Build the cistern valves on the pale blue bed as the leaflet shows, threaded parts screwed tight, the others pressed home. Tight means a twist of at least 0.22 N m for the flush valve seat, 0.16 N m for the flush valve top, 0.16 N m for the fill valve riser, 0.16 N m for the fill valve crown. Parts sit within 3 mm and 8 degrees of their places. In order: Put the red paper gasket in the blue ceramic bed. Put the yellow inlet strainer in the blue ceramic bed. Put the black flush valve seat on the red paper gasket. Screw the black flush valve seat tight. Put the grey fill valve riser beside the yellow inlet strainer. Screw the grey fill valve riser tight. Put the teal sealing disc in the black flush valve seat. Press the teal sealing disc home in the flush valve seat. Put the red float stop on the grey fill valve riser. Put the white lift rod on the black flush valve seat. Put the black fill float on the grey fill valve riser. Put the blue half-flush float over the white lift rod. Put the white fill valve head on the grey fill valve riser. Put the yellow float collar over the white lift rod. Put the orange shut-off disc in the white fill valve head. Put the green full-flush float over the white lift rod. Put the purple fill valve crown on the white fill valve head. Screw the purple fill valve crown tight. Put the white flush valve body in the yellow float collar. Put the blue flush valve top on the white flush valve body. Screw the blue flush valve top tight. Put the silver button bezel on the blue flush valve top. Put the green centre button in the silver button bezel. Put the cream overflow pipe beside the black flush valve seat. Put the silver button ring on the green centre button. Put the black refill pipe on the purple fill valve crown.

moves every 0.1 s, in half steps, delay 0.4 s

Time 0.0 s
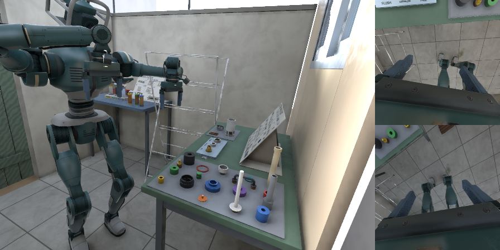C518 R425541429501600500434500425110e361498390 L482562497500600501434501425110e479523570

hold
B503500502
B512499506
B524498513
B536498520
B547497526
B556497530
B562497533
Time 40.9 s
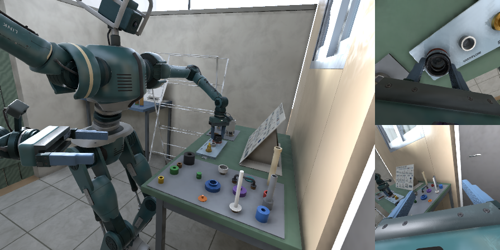C518 R457551349598503518518500402110e382477345 L550610521500600500405500468054e505520569

L502506500500580498500
L504506499500600498500
L504506499500602498500
L502506498501602496500e507496497
L503506496501602496500
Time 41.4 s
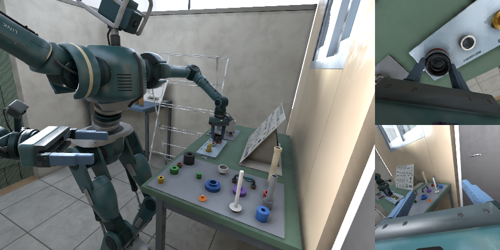C518 R457551349598503518518500402110e382477345 L550610521500600500403500477054e505519569

L503506496499604496500
L501506494498604498500
L501506494498602498500
L499504494498602498500
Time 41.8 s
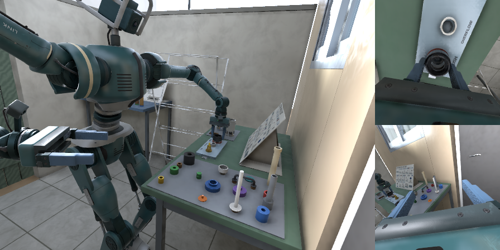C518 R457551349598503518518500402110e382477345 L551610521499600500412499547054e506519568

L499504494498604498500e502496500
L497504493496604497500
L497502495496602497500
L497502495498596500500
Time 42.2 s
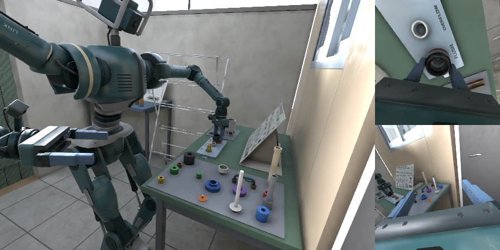C518 R457551349598503518518500402110e382477345 L551610520499600501465499594054e506519568

L497502495498562500500
L496502497498524502500
hold
hold
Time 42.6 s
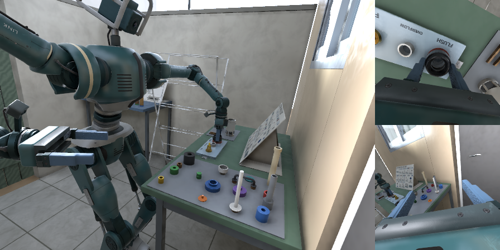C518 R457551349598503518518500402110e382477345 L552610520501600501537499593054e507519567

L498502498498500502511
hold
hold
hold
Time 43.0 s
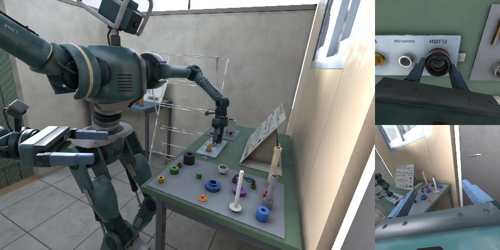C518 R457551349598503518518500402110e382477345 L551610519500600501561499579054e507519567

L500498502500492500500
L500498502500454500500e500496502
L498498502500414502500
L498500502500392502500
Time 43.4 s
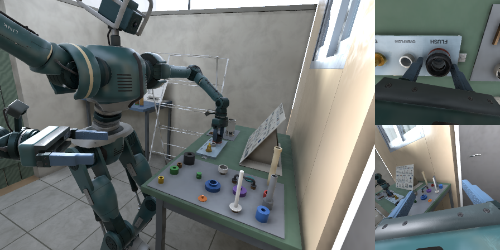C518 R457551349598503518518500402110e382477345 L551610519500600500561500579065e507519567

L497500504500386502500
L497500504500386502500e502496502
L498500502500386502500
L500498500502386502500
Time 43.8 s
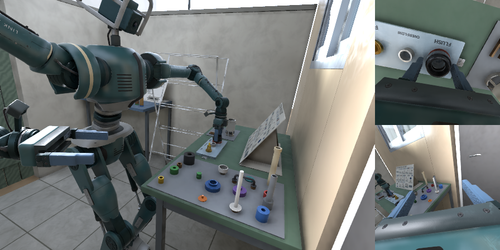C518 R457551349598503518518500402110e382477345 L551610519500600500534500594065e506519568

L500500502501386504500
L500500500500386502500
L500500500500386502500
L500500500500386502500e504496499
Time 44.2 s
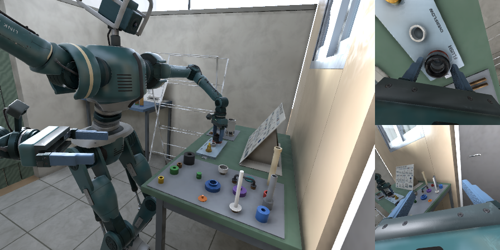C518 R457551349598503518518500402110e382477345 L550610520500600499454501589065e506519568

L500500500500384502500
L500500498500386502500
L500502500500386502500
L500500502500386502500
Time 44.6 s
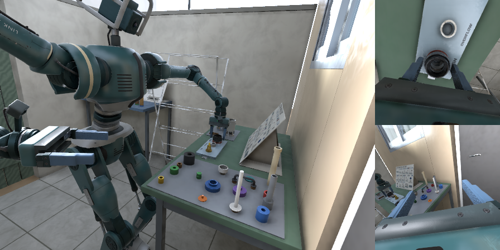C518 R457551349598503518518500402110e382477345 L550610520500600500404500527065e505520569

L500500500500386502500
L500500500500386502500e502496500
L500500500500386502500
L500500500500386502500
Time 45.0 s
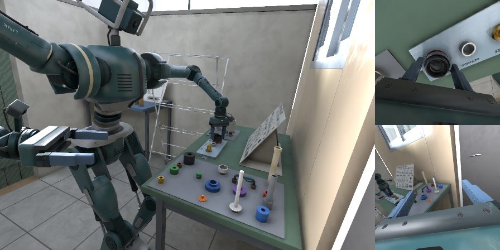C518 R457551349598503518518500402110e382477345 L550610520500600500415500448065e505520568

L500500500499386504500
L500500500499386504500
L500500500500386502500e502500498
L500500500500386502500
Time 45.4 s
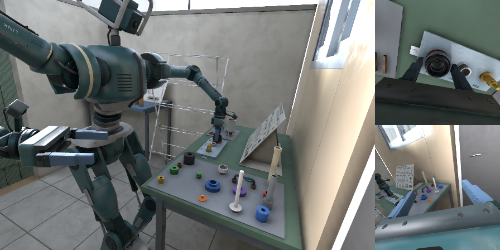C518 R457551349598503518518500402110e382477345 L551610520501600500480500402065e505519569

L500500500500386502500
L500500502500386502500
L500500500500386502500e502496500
L500500500500386502500
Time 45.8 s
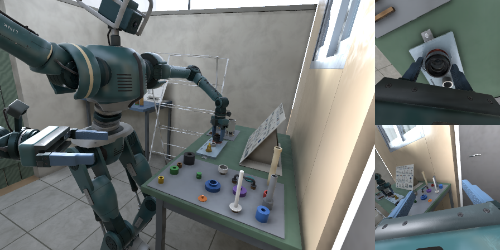C518 R457551349598503518518500402110e382477345 L550610520500600500558500419065e505520569

L500500498500392502500
L500500500502430502500
hold
L500500500500496500500
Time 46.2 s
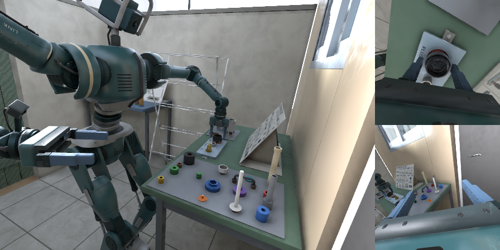C518 R457551349598503518518500402110e382477345 L550610520500600500599500488065e505520569

L500500500500500500460
L500500500500500500460
L500500500500500500460
L500500500500500500460
